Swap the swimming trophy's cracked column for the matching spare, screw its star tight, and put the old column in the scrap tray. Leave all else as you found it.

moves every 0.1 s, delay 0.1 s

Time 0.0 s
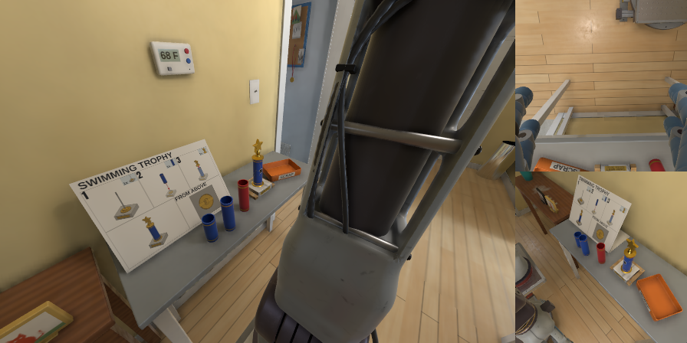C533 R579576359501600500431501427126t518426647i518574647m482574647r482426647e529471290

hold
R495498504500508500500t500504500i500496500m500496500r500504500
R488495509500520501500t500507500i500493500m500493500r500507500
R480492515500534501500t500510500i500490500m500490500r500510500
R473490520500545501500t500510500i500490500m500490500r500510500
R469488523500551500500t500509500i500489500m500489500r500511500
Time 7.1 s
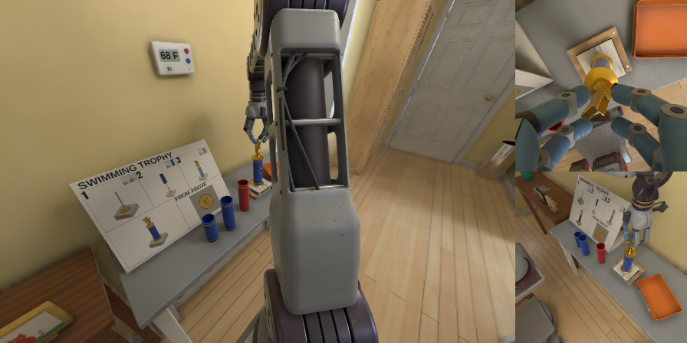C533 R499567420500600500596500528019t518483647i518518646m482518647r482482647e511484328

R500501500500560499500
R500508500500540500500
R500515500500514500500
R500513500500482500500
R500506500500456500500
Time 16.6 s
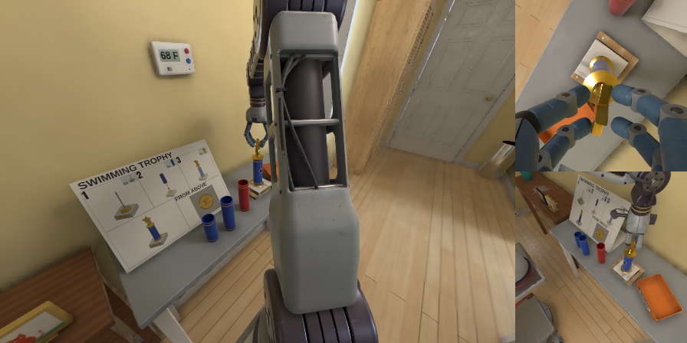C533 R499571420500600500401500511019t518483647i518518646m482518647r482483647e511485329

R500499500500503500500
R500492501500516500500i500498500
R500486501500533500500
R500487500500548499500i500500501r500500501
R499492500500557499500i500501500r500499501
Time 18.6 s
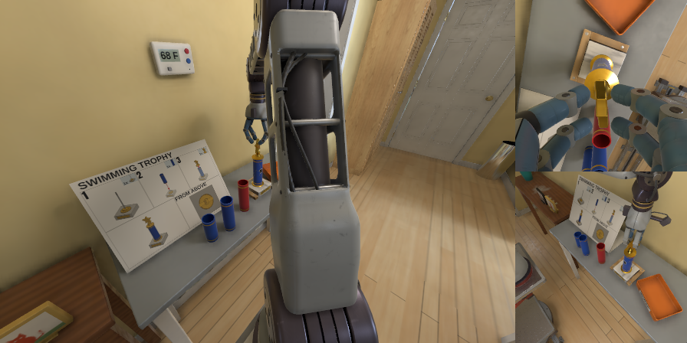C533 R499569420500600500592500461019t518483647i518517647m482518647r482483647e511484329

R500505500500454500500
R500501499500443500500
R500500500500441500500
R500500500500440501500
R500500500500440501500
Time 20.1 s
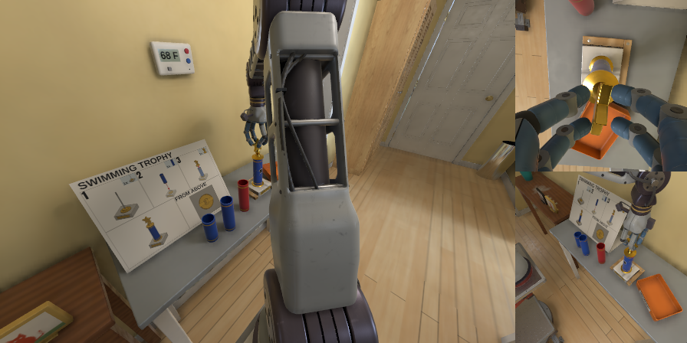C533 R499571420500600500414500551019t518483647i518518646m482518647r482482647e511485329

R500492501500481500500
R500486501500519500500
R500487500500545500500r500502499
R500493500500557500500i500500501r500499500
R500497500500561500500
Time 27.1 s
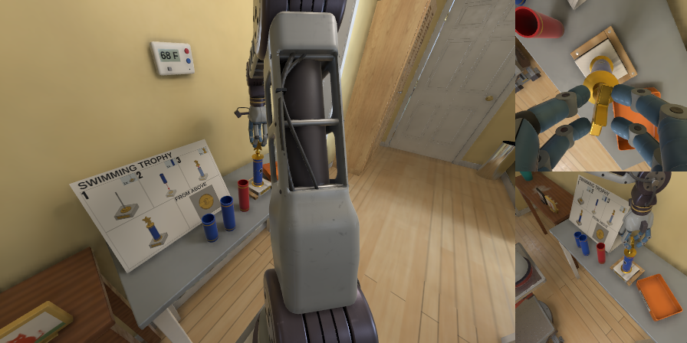C533 R499571420500600500462500593019t518483647i518518647m482518647r482481647e511485329

R500500500500440500500
R500500500500440501500r500503500
R500499500500447501500
R500492500500481500500
R500486501500518499500r500502499
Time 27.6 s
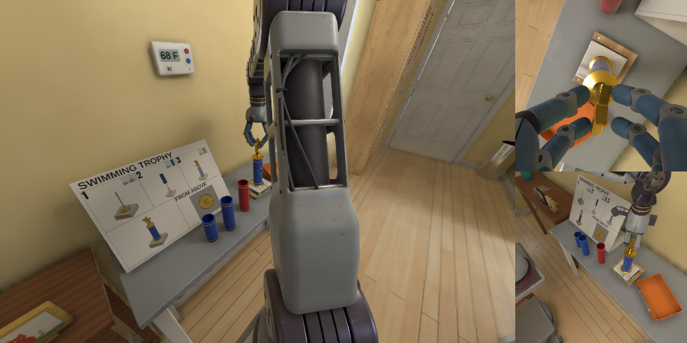C533 R499570420500600500402500520019t518483647i518518646m482518647r482482647e511485329

R500487500500545500500i500499500r500502499
R500492500500557500500i500501500r500499499
R500497500500561500500
R500499501500562499500r500498500
R500500500500562499500
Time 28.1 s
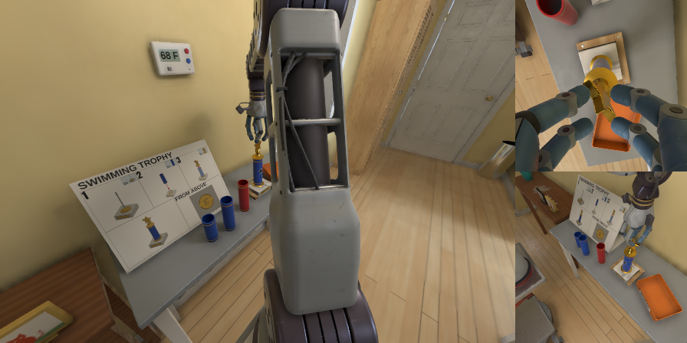C533 R499566420500600500453500588019t518483647i518517646m482518647r482483646e511484328

R500500500500562500500
R500500500500562500500
R500500500500562500500
R500501500500562499500
R500500500500562499500
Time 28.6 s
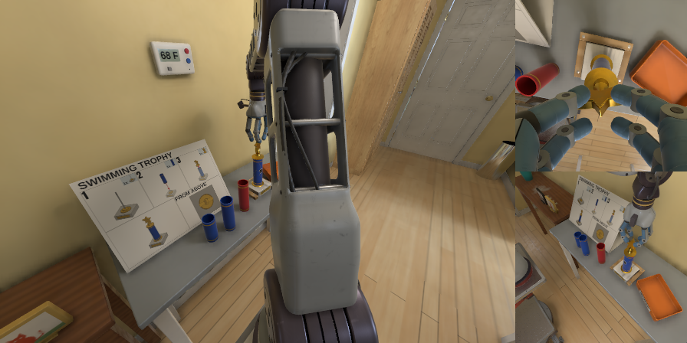C533 R499566420500600500559500581019t518483647i518517646m482518647r482483646e511484328

R500500500500562500500
R500500500500562500500
R500501500500562500500
R500502500500558499500
R500508500500537499500
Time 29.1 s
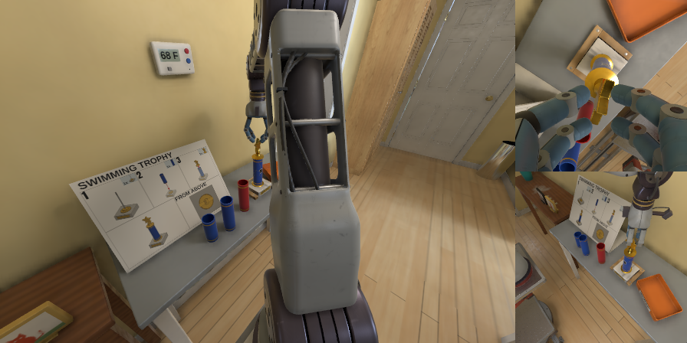C533 R499566420500600500598500483019t518483647i518517646m482518647r482483646e511484328

R500515500500511500500
R500513500500479500500
R500506500500454500500
R499502500500443501500
R500500500500441501500i500499500
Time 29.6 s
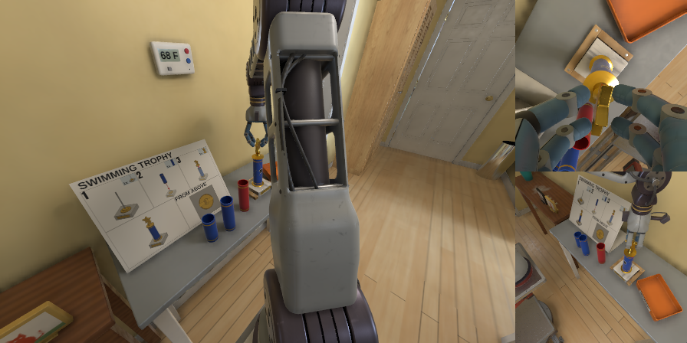C533 R499571420500600500600500503020t518483647i518518646m482518647r482482646e511485329

R500500500500441500500
R500500499500440500500r500501500
R500500500500440501500i500498500
R500500500500441501500
R500500500500441500500r500502500
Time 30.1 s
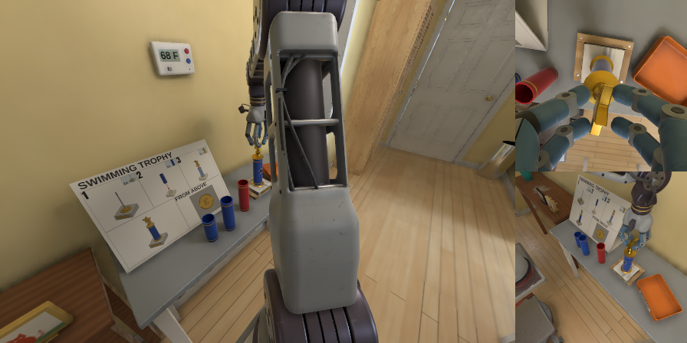C533 R499571420500600500545500589020t518483647i518519647m482518647r482481647e511485329

R500500500500441500500i500498500
R500500500500440500500r500503500
R500500500500440501500
R500500500500441501500r500503499
R500501500500441500500
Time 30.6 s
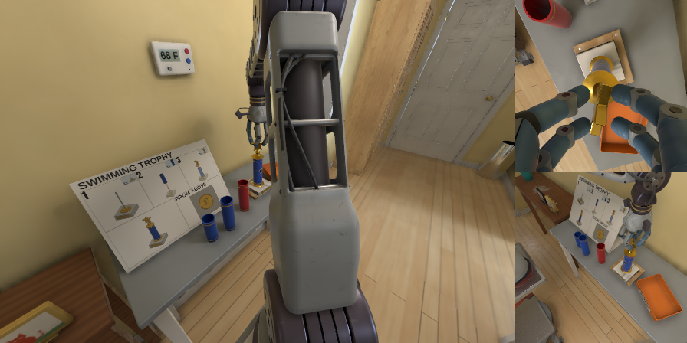C533 R499570420500600500443500582019t518483647i518518647m482518647r482482647e511485329

R500501500500441500500
R500500500500444500500
R500500500500464500500
R500500500500486500500
Ri500499499
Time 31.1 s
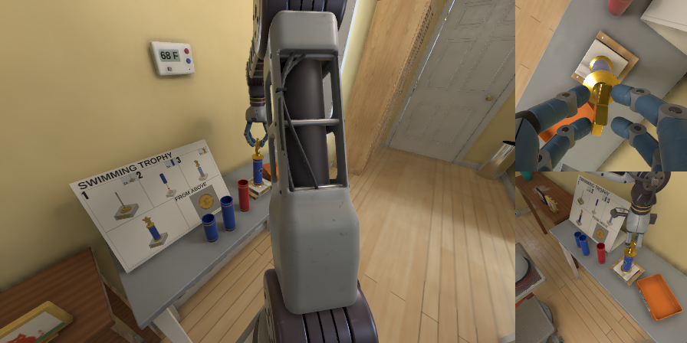C533 R499571420500600500401500512019t518483647i518517647m482518647r482483647e511485329

hold
R500499500500502500500
R500492501500513500500
R500486501500527500500
R500487500500543500500r500501500
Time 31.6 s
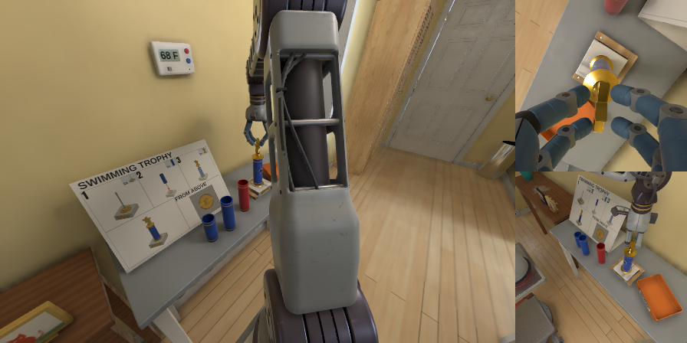C533 R499568420500600500403500524018t518483647i518517646m482518647r482484646e511484329

R500492500500555500500i500501500r500499500
R500497500500561500500
R500499500500562500500
R500500500500562499500
R500500500500562499500
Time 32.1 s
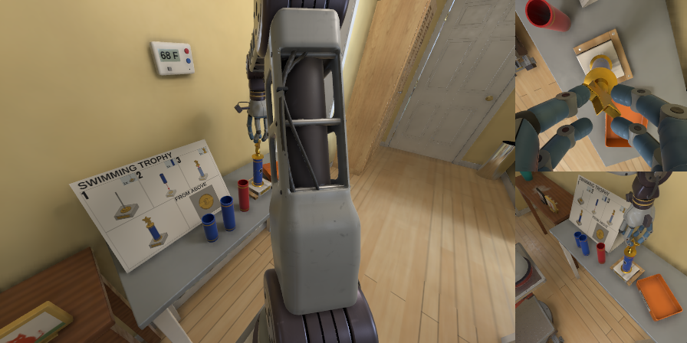C533 R499566420500600500468500595019t518483647i518518646m482518647r482483646e511484328

R499501500500562500500
R500500500500562500500
R500500500500562500500
R500500500500562500500
R500500500500562500500
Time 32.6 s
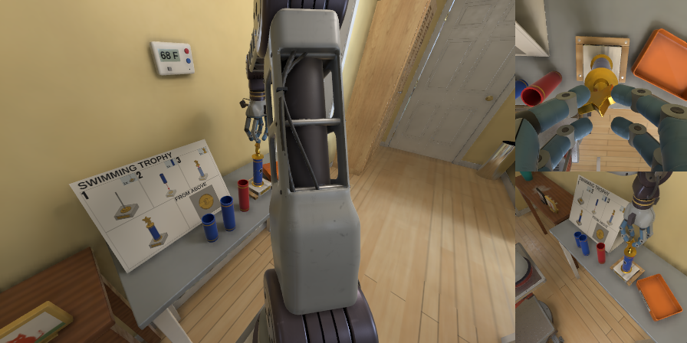C533 R499566420500600500572500570019t518483647i518518646m482518647r482483646e511484328

R500500500500562499500
R500500500500562499500
R500502500500558500500
R500509500500538500500
R500516500500511500500
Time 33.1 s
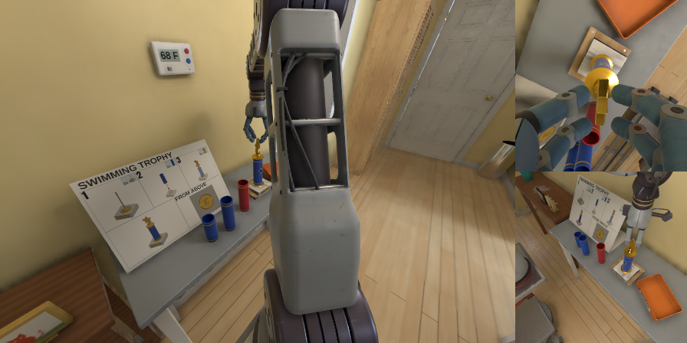C533 R499566420500600500596500471019t518483647i518518646m482518647r482483646e511484328

R500513500500479500500
R500505500500455500500
R500501500500444500500
R500501500500442500500i500499500
R500500500500441501500
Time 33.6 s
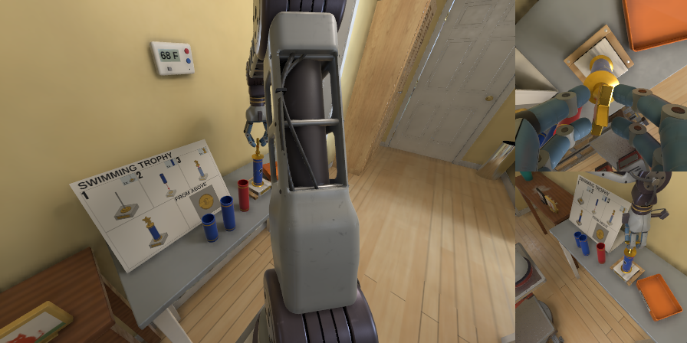C533 R499570420500600500596500528020t518483647i518519646m482518647r482482646e511485329

R500500500500441501500
R500500500500442500500i500498500r500501500
R500500500500442500500
R500500500500441500500
R500500500500441501500i500498500r500502500
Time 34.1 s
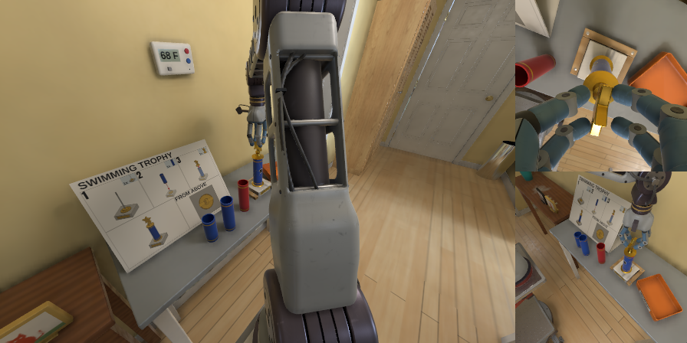C533 R499570420500600500523500597020t518483647i518518647m482518647r482481647e511485329

R500500500500442501500
R500500500500442500500
R500500500500441500500r500503500
R500500500500441500500
R500501500500442501500r500503499
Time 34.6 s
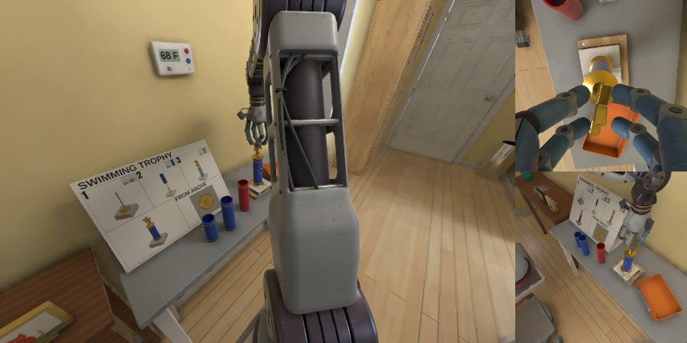C533 R499570420500600500426500568019t518483647i518517647m482518647r482481647e511485329

R500499500500448500500r500503499
R500493500500478500500
R500486500500513500500
R500486501500540500500
R500492501500555500500i500501500r500499500
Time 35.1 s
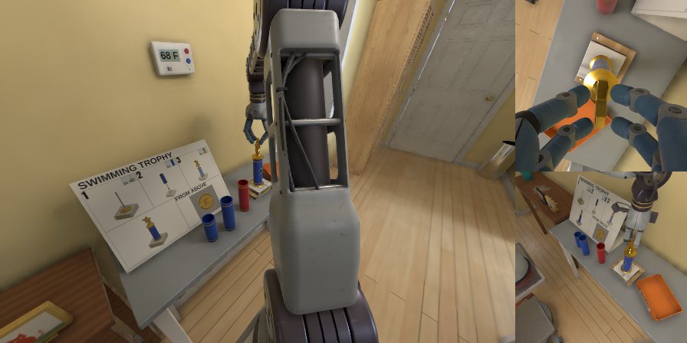C533 R499567420500600500407500537018t518483647i518517647m482518647r482484647e511484328

R500498500500561500500
R500499500500562499500
R500500500499562499500
R500500500500562500500
R500500500500562500500
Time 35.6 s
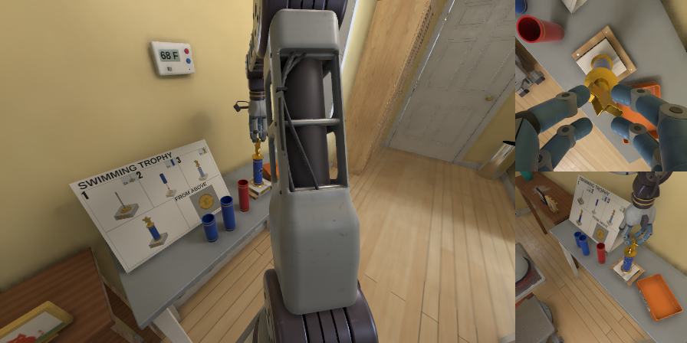C533 R499566420500600499490501600019t518483647i518518647m482518647r482483647e511484328

R500500500500562500500
R500501500500562499500
R500500500500562499500
R500500500500562500500
R500500500500562500500
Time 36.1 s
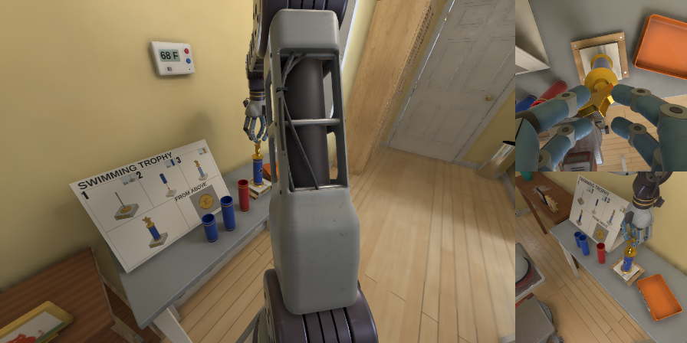C533 R499566420500600500585500552019t518483647i518518647m482518647r482483647e511484328

R500500500500562499500
R500502500500558499500
R500509500500538500500
R500515500500511500500
R500513500500479500500
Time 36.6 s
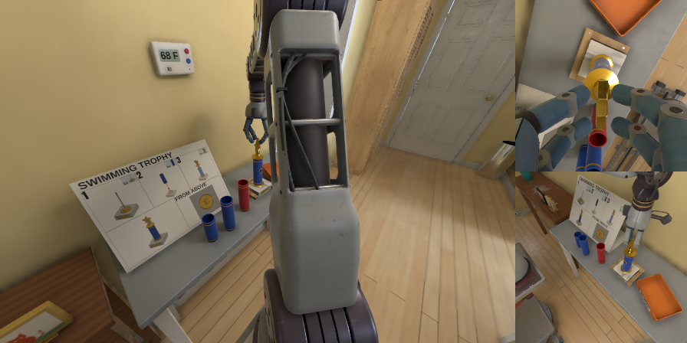C533 R499568421500600500594500466019t518483647i518518647m482518647r482483647e511484329

R500505500500456500500
R500501500500445500500
R500501500500442501500
R500501500500442501500
R500500500500442501500i500498500
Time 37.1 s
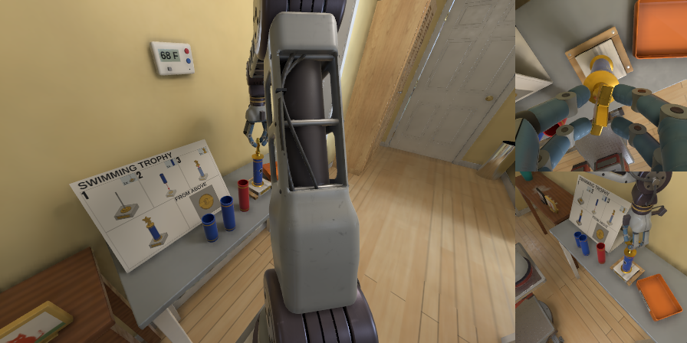C533 R499570420500600500588500547020t518483647i518519647m482518647r482482647e511485329

R500500500500442500500
R500500500500443500500i500498499
R500500500500443500500
R500500500500442501500r500502499
R500500500500442501500
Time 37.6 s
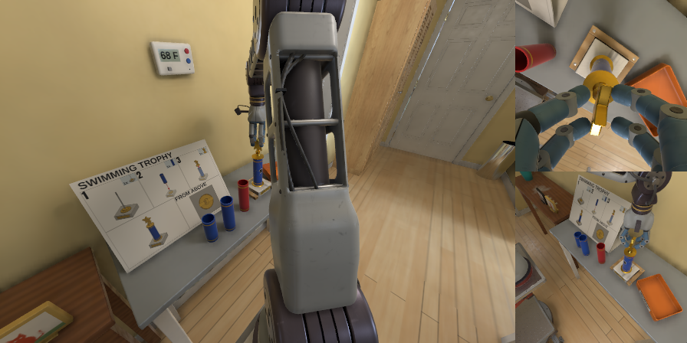C533 R499570420501600500505500600019t518483647i518518647m482518647r482481647e511485329

R500500500500442501500
R500500500500442500500
R500500500500443500500r500503500
R500500500500443500500
R500500500500446501500i500499500
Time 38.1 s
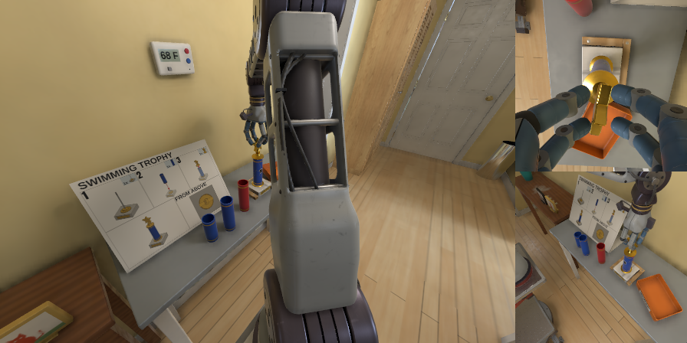C533 R499570420500600500411500546019t518483647i518517646m482518647r482482647e511485329

R500500500500465501500
Ri500500501r500499500
R500500500500498500500i500501500
hold
R500500500500501500500t500502500i500498500m500498500r500502500
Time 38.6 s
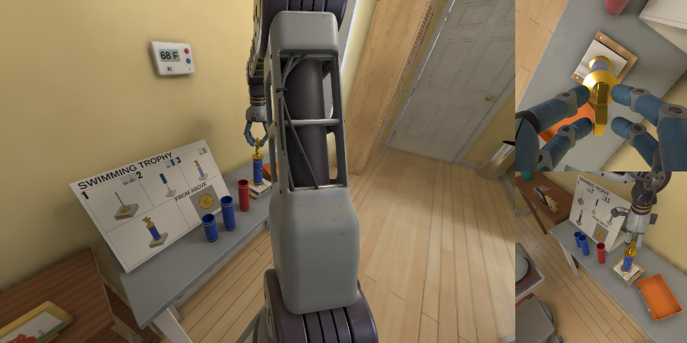C533 R499570420500600500401500516019t518483647i518517647m482518647r482483647e511485329

R500500500500505500500t500505500i500495500m500495500r500505500
R500501500500509500500t500505500
R500501500500510500500t500506500i500495500m500495500r500505500
R500500500500508500500t500501499i500499499m500498499r500502499
R500500500500505500500t500506497i500492496m500492496r500508496
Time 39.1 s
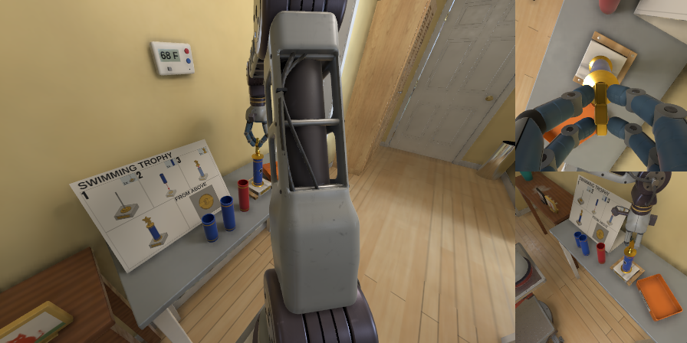C533 R499570420500600500404500527010t518487647i518513647m482513647r482487647e511485329

Rt500511495i500484493m500485493r500515493
R500499500t500513494i500481491m500481491r500519491
R500498500
R500496500
R500495500
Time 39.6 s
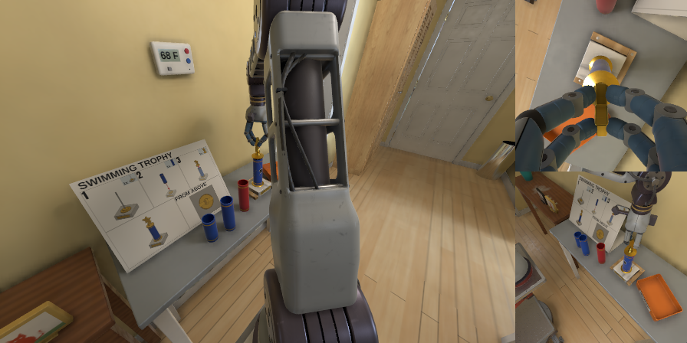C533 R499570420500600500405500530007t518489646i518512645m482511646r482489646e511485329

R500496500
Rr500517492
hold
hold
R502487498500501500500
R507477494500505500500
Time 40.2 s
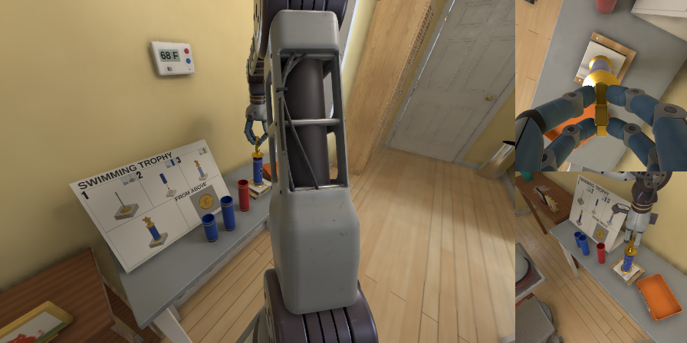C533 R499569420500600500405500530007t518489646i518512645m482511646r482489646e511484329

R522481480500515499500
R536496467500524499500
R542510461500528500500
R538523464500526500500
R524541477499517500500
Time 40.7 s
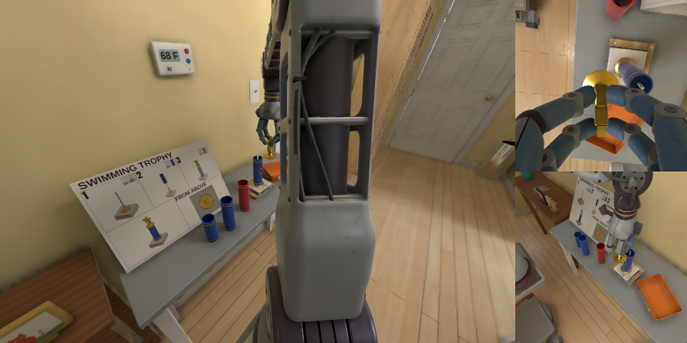C533 R514566407500600500421500561007t518489646i518512645m482511646r482489646e516478317

R510555490499507500500
R502564498499502500500
R501562499
R500560500
R500556499
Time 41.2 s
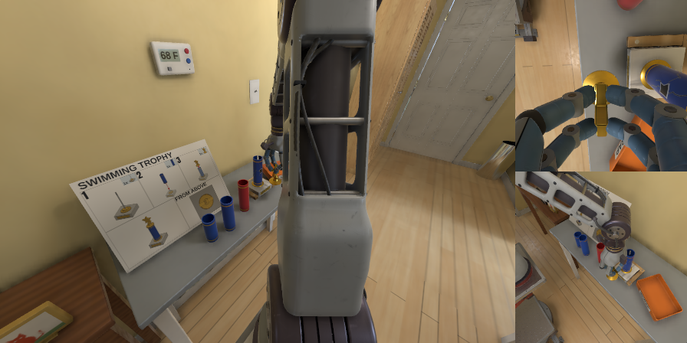C533 R518595402500600499428500569007t518489646i518512645m482511646r482489646e518480322

R500544499
R500531500
R500520500
R500514500
R500507500
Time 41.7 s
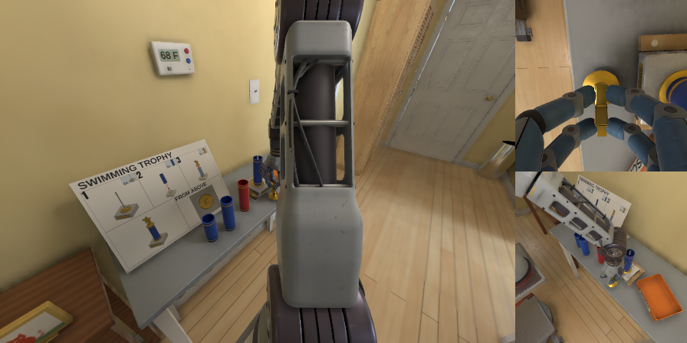C533 R518614402500600500428500569007t518489646i518512645m482511646r482489646e518487333

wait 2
Rt500509496i500487495m500487495r500513495
R500499500t500503499i500495499m500495499r500505499
Rt500499500i500501500m500501500r500499500
hold
Ri500501499m500501499r500499499
Rt500499499
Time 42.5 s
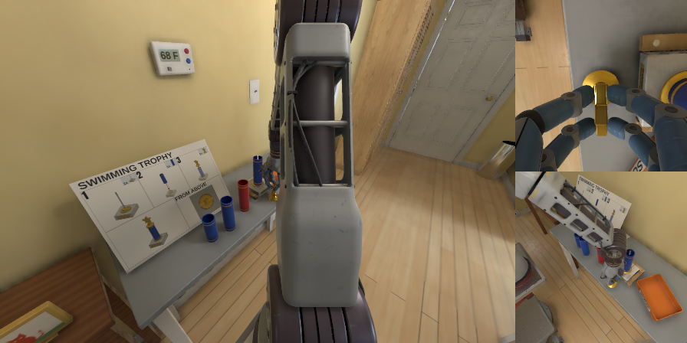C533 R518615402500600500428500569010t518487646i518513646m482513646r482487646e518487333

Rt500497500i500503500m500503500r500497500
R500491500t500492500i500507500m500507500r500493500
R500479500t500489501i500511501m500511501r500490501
R500463500t500488501i500513501m500513501r500488501
R500451501t500488501i500513501m500513501r500487501
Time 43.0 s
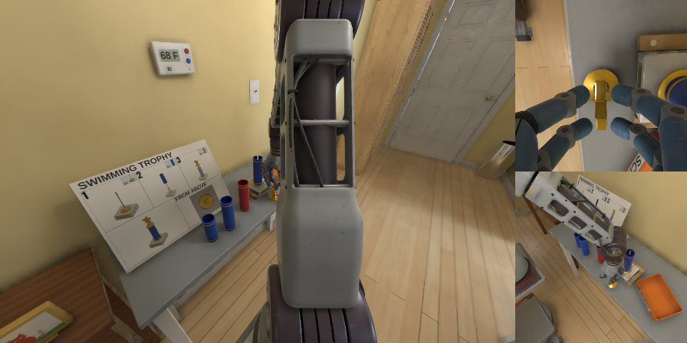C533 R518611402500600500428500569023t518480646i518519646m482519646r482481646e518486331

R499443501t500488500i500513500m500513500r500487500
R498441502i500509500r500490500
R489448510
R477459521
R467476531
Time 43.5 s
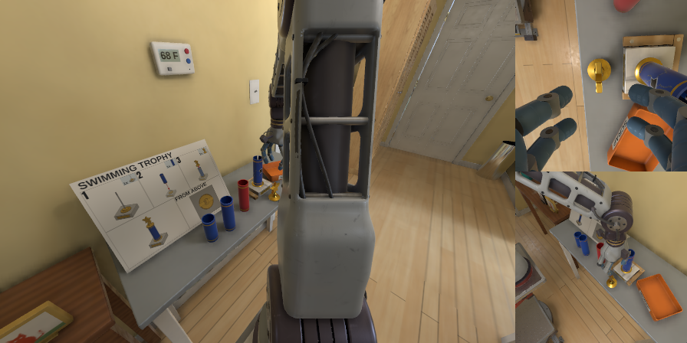C533 R517583404500600500428500569054t518465647i518535646m482535646r482465647e517479319

R462490535
R466500532500500500500
R475501523
R486501513
hold
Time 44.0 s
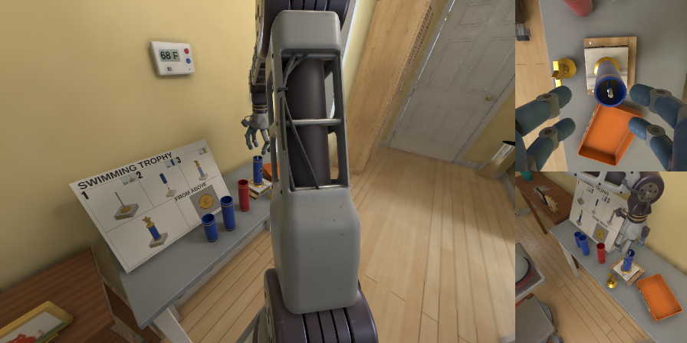C533 R500576419500600500428500569055t518464647i518535646m482536646r482465647e511485330

R499500501
hold
Rt500501500i500499500r500501500
R501507500t500504500i500496500m500496500r500504500
R501516500t500508500i500493500m500493500r500508500
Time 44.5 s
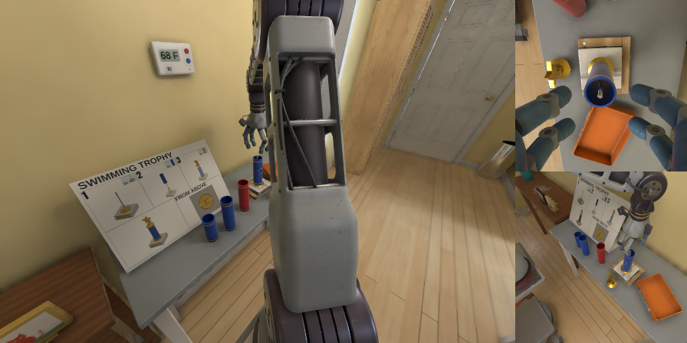C533 R499576420500600500428500569055t518464647i518535646m482536646r482465647e511486331

R500527500t500510500i500490500m500489500r500510500
R500533500t500511500i500488500m500488500r500512500
R500532499t500502500i500498500m500498500r500502500
R500523499t500506498i500492498m500493498r500508498
R500513500t500502500i500499500m500499500r500502500
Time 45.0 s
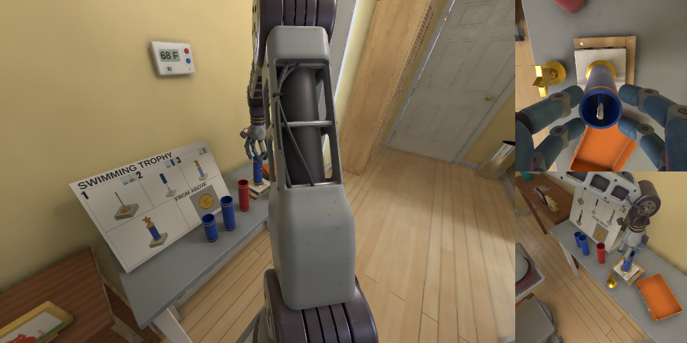C533 R499590420500600500428500569031t518477647i518524647m482524646r482476647e510488335

Rt500504500i500496500m500496500r500504500
Rt500499501i500501501m500501501r500500501
Rt500503499i500493498m500494498r500506498
Rt500508497i500487496m500488496r500513496
R500494500t500511496i500484494m500485495r500516494
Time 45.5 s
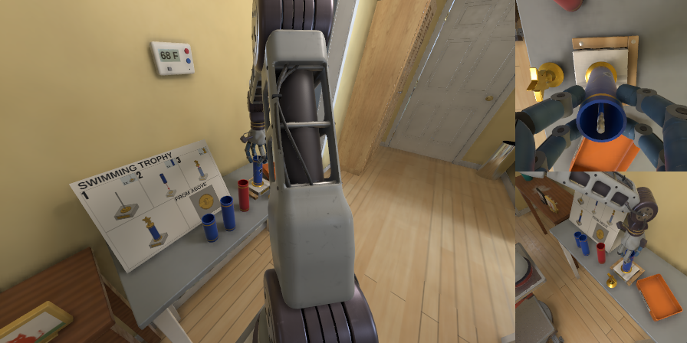C533 R499593420500600500428500569028t518478647i518522646m482523646r482478647e510489336

R500486500i500486495
R500472500t500509497
R500461500
R500449501
R500443501
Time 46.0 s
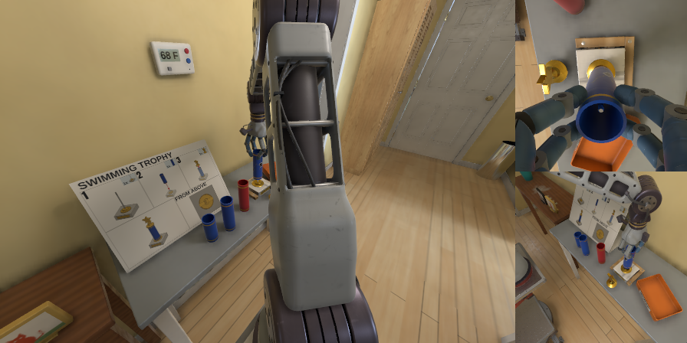C533 R499582420500600500428500569024t519480646i518520646m482521645r482480646e510486332

R500439500
R500440501
R508452513
R521470529
R530495540
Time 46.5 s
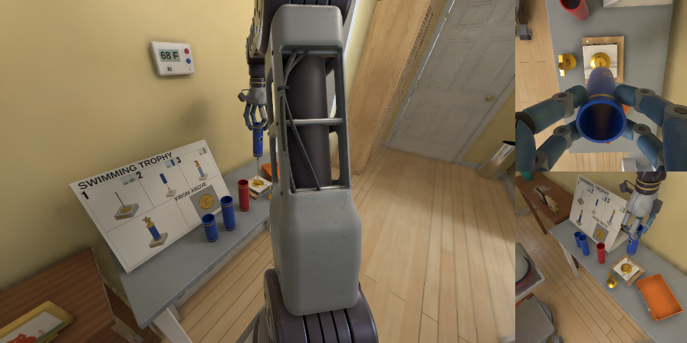C533 R500553422500600501428500569024t519480646i518520646m482521645r482480646e511484328

R532515543
R527535537
R520548528
R515553521
R514554519
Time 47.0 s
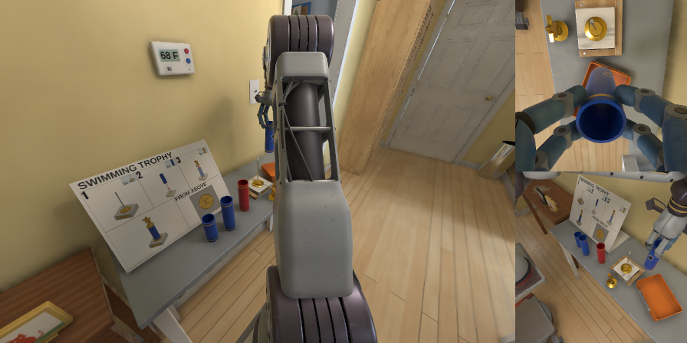C533 R514562441500600499428500569024t519480646i518520646m482521645r482480646e516497346

R512544515
R508532510
R504516505
R502507503
hold
